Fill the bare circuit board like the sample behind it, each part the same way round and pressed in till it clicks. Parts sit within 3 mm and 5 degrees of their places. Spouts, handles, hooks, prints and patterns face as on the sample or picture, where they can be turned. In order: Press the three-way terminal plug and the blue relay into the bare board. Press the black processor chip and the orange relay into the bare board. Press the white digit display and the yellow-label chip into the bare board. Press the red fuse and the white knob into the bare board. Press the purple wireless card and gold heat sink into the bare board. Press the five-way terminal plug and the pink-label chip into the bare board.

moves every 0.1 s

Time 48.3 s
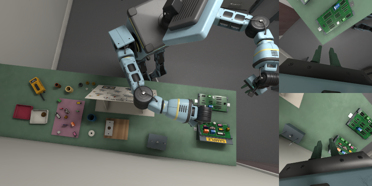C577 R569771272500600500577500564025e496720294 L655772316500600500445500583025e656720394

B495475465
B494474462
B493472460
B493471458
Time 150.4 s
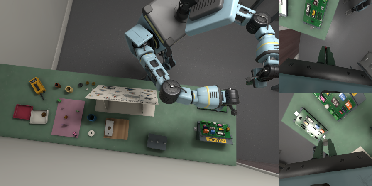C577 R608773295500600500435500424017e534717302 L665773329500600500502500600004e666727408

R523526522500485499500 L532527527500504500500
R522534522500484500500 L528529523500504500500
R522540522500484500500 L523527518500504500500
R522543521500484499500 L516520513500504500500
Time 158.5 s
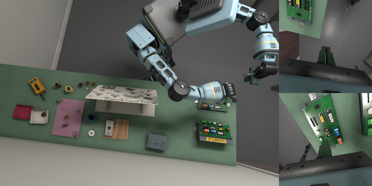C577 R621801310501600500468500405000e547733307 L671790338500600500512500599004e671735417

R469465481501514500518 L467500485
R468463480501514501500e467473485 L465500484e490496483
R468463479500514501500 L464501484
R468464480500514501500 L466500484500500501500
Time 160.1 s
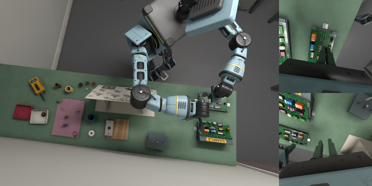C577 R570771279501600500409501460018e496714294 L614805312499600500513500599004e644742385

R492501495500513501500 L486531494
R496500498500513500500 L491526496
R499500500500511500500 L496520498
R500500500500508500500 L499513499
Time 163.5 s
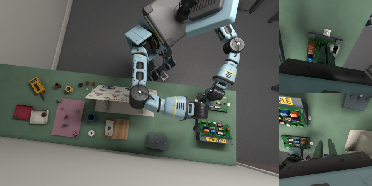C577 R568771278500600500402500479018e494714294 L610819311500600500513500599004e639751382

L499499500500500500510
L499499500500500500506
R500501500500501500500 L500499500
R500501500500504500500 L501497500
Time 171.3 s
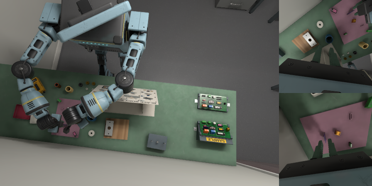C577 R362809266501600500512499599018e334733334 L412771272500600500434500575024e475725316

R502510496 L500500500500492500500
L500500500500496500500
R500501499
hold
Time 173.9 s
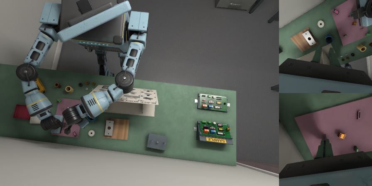C577 R362818265501600500512500599004e336739333 L412771272500600500430500572024e475725316

hold
hold
R500496500
R500491501
R500482503500499500500
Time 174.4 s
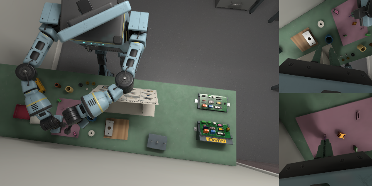C577 R362816265501600500512500599004e336738333 L412771272500600500430500572024e475725316

R500474507500496500500e491479505
R499464514500491501500
R498457521500486501500
R498455523500484500500
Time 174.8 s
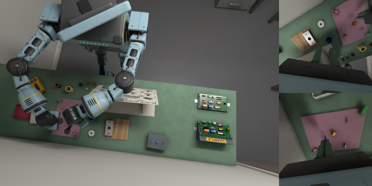C577 R362804270500600500502501600004e329727337 L412771272500600500430500572024e475725316

R499453521501483500500
R500454513501483500500
R500456506501483500500
R500462502501484500500
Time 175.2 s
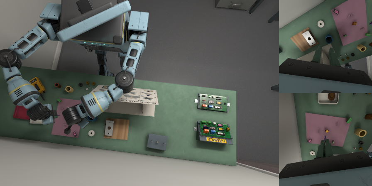C577 R362782278500600500473500596004e323717343 L412771272500600500430500572024e475725316

R500469500501485500500
R500480500500488500500
R500488500500492500500
R500495500
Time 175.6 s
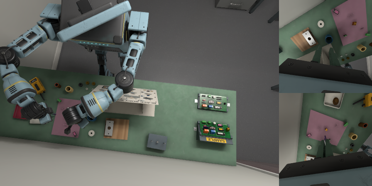C577 R362772278500600500457500590004e324714344 L412771272500600500430500572024e475725316

R500498500500499500500
hold
hold
hold
B500498500
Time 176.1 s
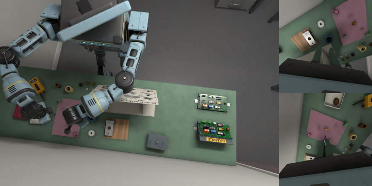C577 R362771278500600500456500590004e324714344 L412771272500600500430500572024e475725316

B499495501
B499491503
B498488504
B498485505
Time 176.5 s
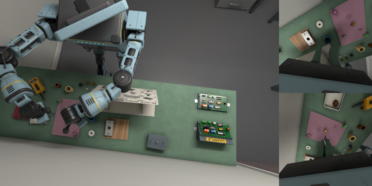C577 R359771278500600500455500589004e321714344 L409771272500600500430500571024e472725317

B498481506
B497478508
B496476508
B496473509
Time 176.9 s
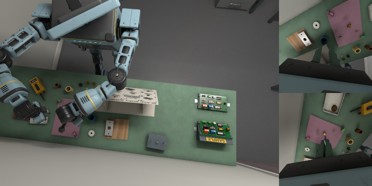C577 R352771279500600500453500588004e314714344 L403771274500600500428500570024e466725320

B496470510
B496468511
L499500500 B496466511
B496465512
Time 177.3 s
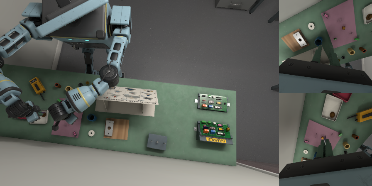C577 R343771280500600500450500587004e302714343 L393771277500600500426500567024e455725324

B496464512
B495462513
B495461513
B495461513
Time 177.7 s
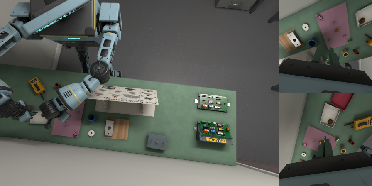C577 R332771280500600500447500585004e289714342 L382771279500600500423500564024e443725329

B495461513
B495461513
B495462513
B495462512
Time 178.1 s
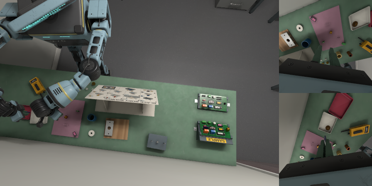C577 R321771280500600500443500582004e276714340 L371771281500600500421500561024e429725333

B495464512
B496465512
B496467511
B496469510
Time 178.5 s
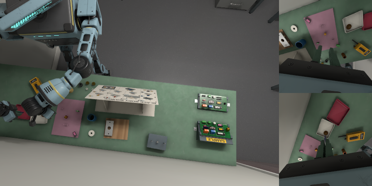C577 R312771280500600500441500581004e263714338 L362771283500600500419500559024e417725337

B496472510
B497474509
B497476508
B497479507
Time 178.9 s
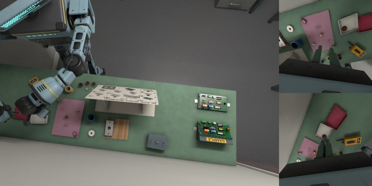C577 R303771279500600500438500579004e254714336 L354771283500600500417500556024e408725339

B497483506
B498486504
B499489503
B499493503
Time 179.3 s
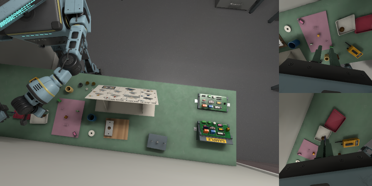C577 R299771279500600500437500578004e249714335 L350771284500600500417500555024e402725340

B499496502
R501500500
hold
hold
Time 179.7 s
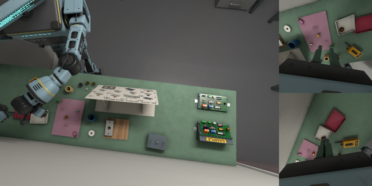C577 R299771279500600500437500578004e248714335 L350771284500600500416500555024e402725341

hold
hold
hold
hold
R500500500500495500500 L502505499
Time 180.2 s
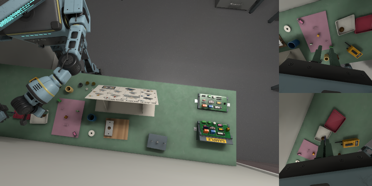C577 R299771279500600500437500578004e248714335 L349771284500600500416500555024e402725341

R500500500500489500500 L504512499
R500500500500480500500 L508522497
R500500500500470500500 L513531496500501500500
R500500500501464500500 L516542495
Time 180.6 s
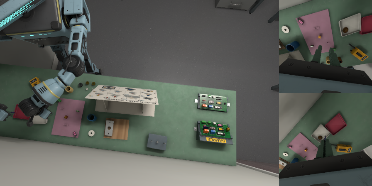C577 R299771279500600500414500550004e247715335 L354782283500600500417500556024e405730340

R500500500501461500500 L518549494500501500500
R500500500500459500500 L518552494
R500500500500459500500 L515550495500501500500
R500500500500462500500 L510545497
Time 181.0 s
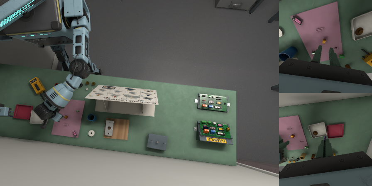C577 R299771279500600500400500499004e247717335 L360802281500600500418500557024e409741340

R500500500500467500500 L506536498
R500500500501475500500e501499500 L503525499
R501500500501484500500 L501515500
R501500500500493500500 L500506500
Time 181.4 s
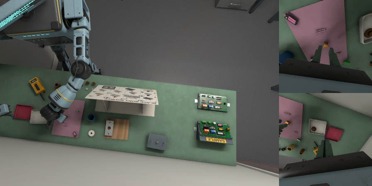C577 R299771279500600500408500461004e247717334 L362814280499600500418500557024e409747340

hold
hold
L500502500
L500505500
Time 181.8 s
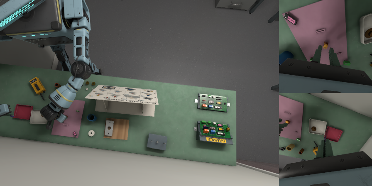C577 R299771279500600500408500460004e247717334 L362815280499600500418500557024e409748341

L499509500
L499513500
L500515500
L500514500
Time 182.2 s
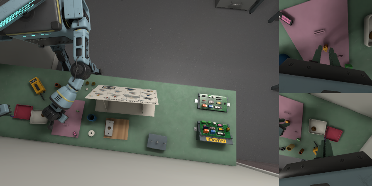C577 R299771279500600500408500461004e247718334 L361820280499600500418500557024e408751341

L500510500
L500506500
L500503500
hold
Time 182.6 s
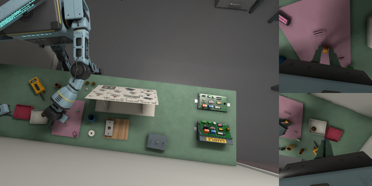C577 R299771279500600500408500461004e247717334 L361823280499600500418500557024e407752341

hold
L500500500500500499475
hold
hold
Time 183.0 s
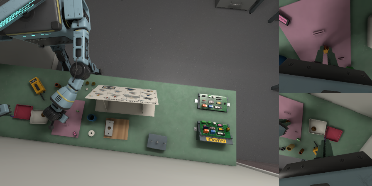C577 R299771279500600500408500461004e247717334 L361823280500600500418500557014e406752341

hold
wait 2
R500500500500499500500 L500497500
R500500500500497500500 L500493500
R500500500500496500500 L501487501500501501500
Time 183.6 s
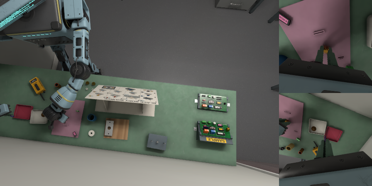C577 R299771279500600500409500459004e247718334 L361821280500600500418500557014e407752341

R500500500500494500500 L502482503500503501500
R500500500500492500500 L504476507500505500500
R500500500500491500500 L507470512501508500500
R500500500500490500500 L511465517501512500500
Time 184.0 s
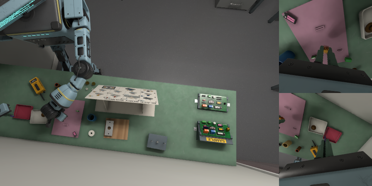C577 R299771279500600500414500449004e247718334 L363811283500600500422500563014e414746341

R500500500500490500500 L514462522500514500500
R500500501500490500500 L518461527500514500500
R500500501500490500500 L520461531501514500500
R500500500500490500500 L521461533501514500500
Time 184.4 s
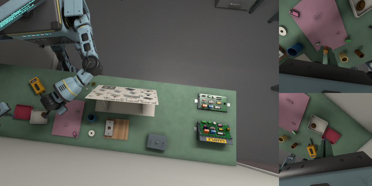C577 R299771279500600499423500436004e247718334 L371794294500600499437500578014e430737344

R500500500501490500500 L521461534501514500500
R500500500501490500500 L521463534501514500500
R500500500500489500500 L521466533501515500500e530481518
R500500500499489500500 L522472533501515500500
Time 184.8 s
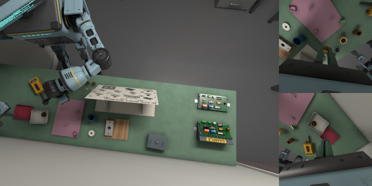C577 R299771279500600500434500425004e247719334 L380779309500600499455500589014e444729352

R500500500500490500500 L522479534501514500500
R500499500500490500500 L521486534501514500500
R501500500500490500500 L521491532501514500500
R500500499500490500500 L520496530500514500500
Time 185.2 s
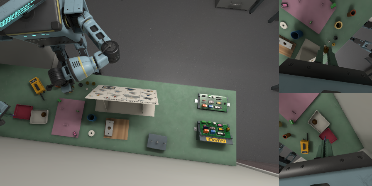C577 R299771279500600500446500416004e246719334 L389771323500600500476500597014e457726361

R500500500500490500500 L518499527500514500500
R500500500500492500500 L514500523501513499500
R500500500500494500500 L511500517501512499500
R499500500500495500500 L507501511501509500500
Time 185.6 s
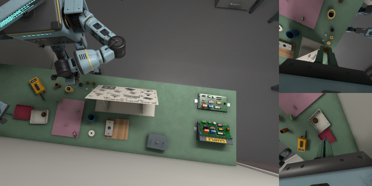C577 R299771279500600500457500410004e246720334 L396771333501600500495500600014e464727368

L504500507500505500500
R500500500500499500500 L502500503500502500500
hold
hold
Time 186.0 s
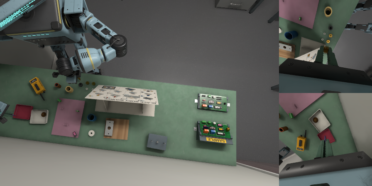C577 R299771279500600499460499408004e246720334 L397771335500600500500500600014e465728370

hold
hold
hold
R501500500
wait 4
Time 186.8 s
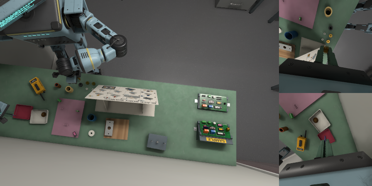C577 R299771279500600499460499408004e246720334 L397771335500600500500500600014e465728369

B500502500
B501504501
B502505501
B502507501
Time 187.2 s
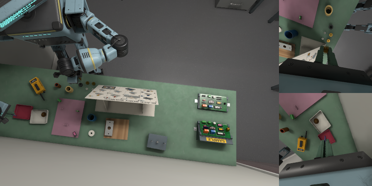C577 R301771279500600499460499408004e248720334 L399771335500600500500500600014e467728369

L500500500 B502509502
R500500500 B503511503
B504512503
B504514502
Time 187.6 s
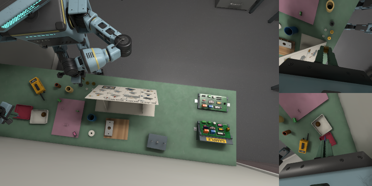C577 R307771277500600499461499408004e253720332 L405771335500600500499500600014e472728370

B504516503
B504517504
B505519504
B506521504
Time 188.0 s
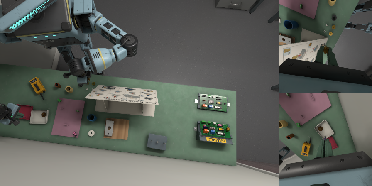C577 R317771276500600499462499408004e262720330 L414771334500600500498500600014e480728370

B506522504
B506523505
B507525505
B507527505
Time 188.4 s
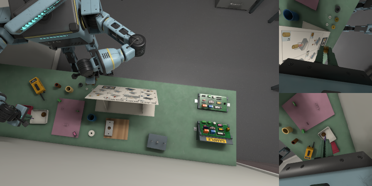C577 R330771274500600499463499407004e274720328 L426771334500600500496500600014e491728370

B507528506
B508529506
B508530506
B509531506
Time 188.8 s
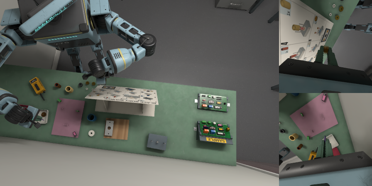C577 R346771272500600499465500406004e288720325 L441771333500600500494500600014e505728371

B509532507
B509534507
B509536507
B509536507
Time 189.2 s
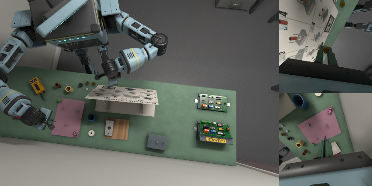C577 R365771270500600499467499406004e306720321 L458771333500600500492500600014e522728372

B510536508
B510537508
B510538508
B510539508
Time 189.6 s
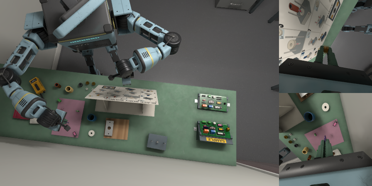C577 R385771268500600500469500405004e325720318 L477771333500600500490500599014e539728374

B511539508
B511539508
B511540508
B510540508
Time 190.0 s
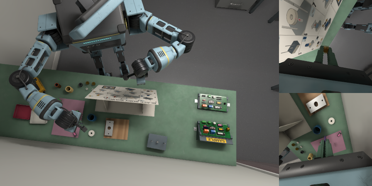C577 R407771266500600500471500404004e345720315 L497771334500600500487500599014e558728376

B511541508
B511541508
B511541509
B511541509
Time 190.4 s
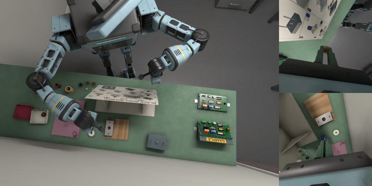C577 R429771265500600499474500403004e366720313 L518771335500600500485500599014e578728379

B511541508
B511541508
B511541508
B510540508
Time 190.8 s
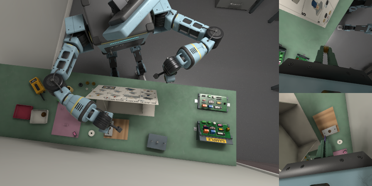C577 R449771265500600499476499403004e388720311 L536771337500600500483500599014e597728383

B510539508
B510539508
B511540508
B511539508
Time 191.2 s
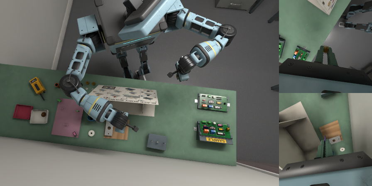C577 R470771265500600499478499402004e408720309 L555771339500600500480500598014e616728387

B510538508
B509536508
B509536507
B510535507
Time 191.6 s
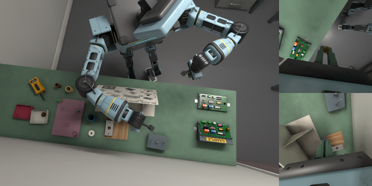C577 R490771266500600499481499402004e427720309 L574771342500600500478500598014e633728391

B510534507
B509533507
B508532507
B508531506
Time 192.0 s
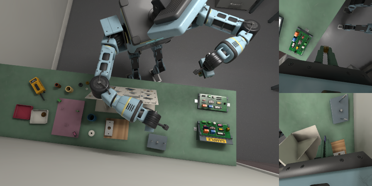C577 R511771267500600499483500401004e445720308 L593771345500600500476500597014e649728394

B508530506
B508529506
B507527506
B507526505
